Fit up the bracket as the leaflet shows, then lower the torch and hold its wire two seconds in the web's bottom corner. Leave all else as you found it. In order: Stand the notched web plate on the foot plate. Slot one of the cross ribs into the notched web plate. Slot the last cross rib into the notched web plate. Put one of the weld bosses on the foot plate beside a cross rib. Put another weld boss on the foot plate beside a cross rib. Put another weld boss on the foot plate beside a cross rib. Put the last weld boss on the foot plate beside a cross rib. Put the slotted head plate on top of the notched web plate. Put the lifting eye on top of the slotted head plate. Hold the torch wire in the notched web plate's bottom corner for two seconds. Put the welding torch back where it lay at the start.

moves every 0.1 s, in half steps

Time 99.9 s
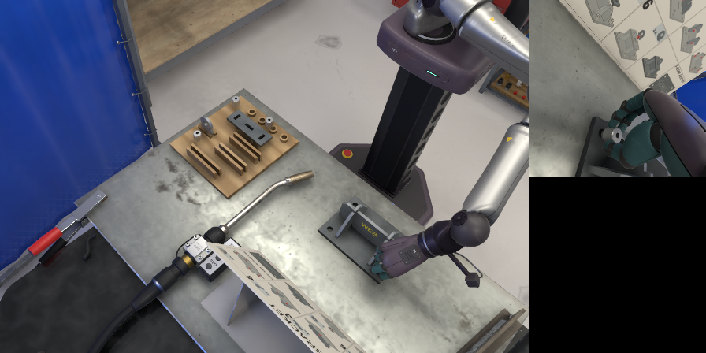C556 R579753360484593533413502452016t515528624i523559625m506559625r490543556l478541551e659670424

hold
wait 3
Rt500510498
R499496504
hold
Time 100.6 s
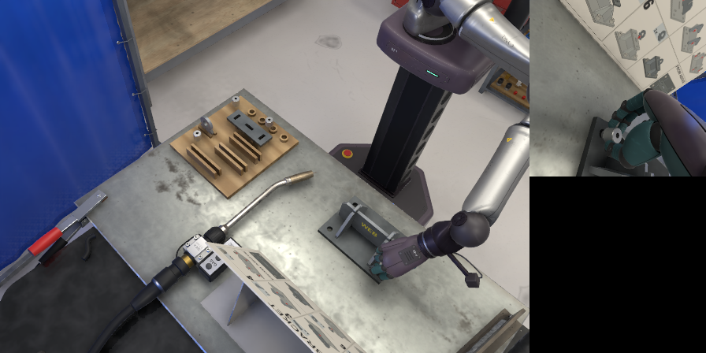C556 R579753359484593533413502452016t515528624i523559625m506559625r490543556l478541551e659670424

hold
hold
R498502502499500494500
R494506501498500490500
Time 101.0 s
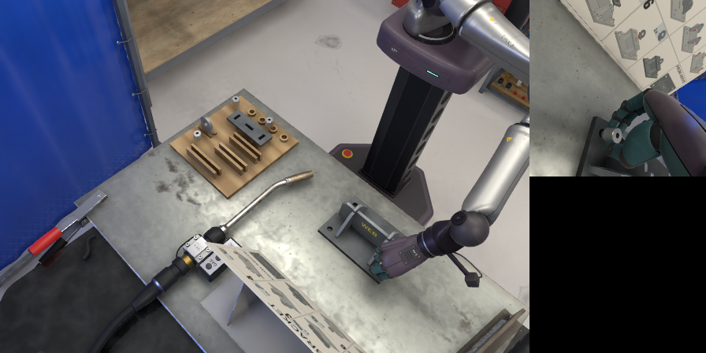C556 R579753360485593533413503451016t515528624i523559625m506559625r490543556l478541551e659670424

R494506501498500490500
R495506503
R497504504
hold
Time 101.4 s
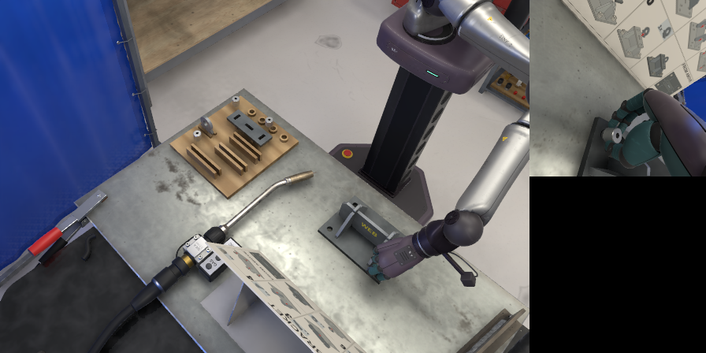C556 R578755360489594532413506451016t515528624i523559625m506559625r490543556l478541551e657668423

R500506502
R500508502
R500508502
hold
